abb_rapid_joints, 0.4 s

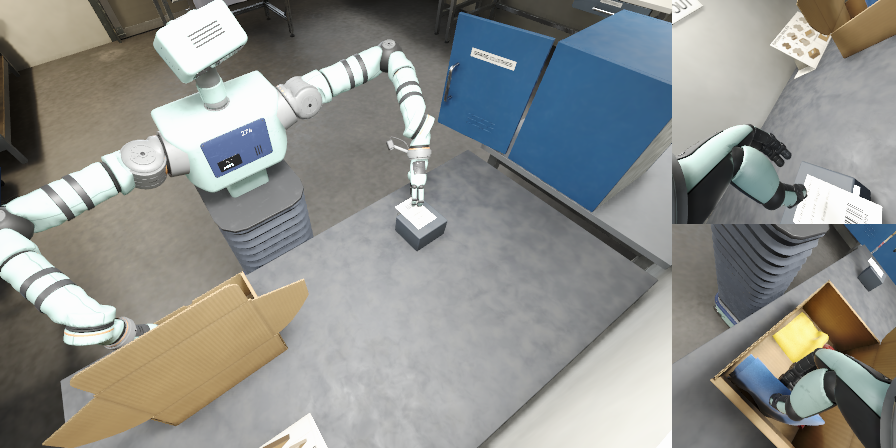R joints 68 95 -77 103 131 -82 -48, 397 -435 140, 2 -46 -89, -2 89 -46, 2, tips 13 34 103, 17 48 105, 4 48 105. L joints 8 99 -14 116 110 -41 2, 426 369 172, 7 -5 -100, -85 52 -9, 35, tips 13 -16 104, 18 -63 105, 3 -63 105. Torso joints 295. Base. Camera 884 -138 925, -54 28 -79, 54 84 -7
T_ROB_R: MoveAbsJ [68.4,94.8,-76.7,103.2,130.7,-81.7,-48.3], vmax, fine, tool0;
T_ROB_R: g_MoveTo 1.6;
T_ROB_R: Set_thumb [13.1,33.8,103.1];
T_ROB_R: Set_index [17.1,47.7,104.7];
T_ROB_R: Set_middle [3.7,48.2,104.6];
T_ROB_L: MoveAbsJ [8.3,99.0,-14.2,116.0,110.1,-40.7,2.0], vmax, fine, tool0;
T_ROB_L: g_MoveTo 34.7;
T_ROB_L: Set_thumb [12.9,-15.9,104.1];
T_ROB_L: Set_index [18.1,-63.1,105.5];
T_ROB_L: Set_middle [3.2,-63.4,105.4];
Set_torso [294.8];
Set_base [0.0,0.0,0.0];

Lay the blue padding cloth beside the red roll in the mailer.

T_ROB_R: MoveAbsJ [68.3,93.8,-76.8,105.0,128.5,-80.6,-45.8], vmax, fine, tool0;
T_ROB_R: g_MoveTo 0.5;
T_ROB_R: Set_thumb [14.1,39.3,101.2];
T_ROB_R: Set_index [17.6,43.8,103.7];
T_ROB_R: Set_middle [3.8,46.5,103.9];
T_ROB_L: g_MoveTo 35.0;
T_ROB_L: Set_thumb [13.1,-16.1,104.1];
T_ROB_L: Set_index [18.0,-62.8,105.4];
T_ROB_L: Set_middle [3.3,-63.5,105.3];
Set_base [0.0,-0.2,0.0];
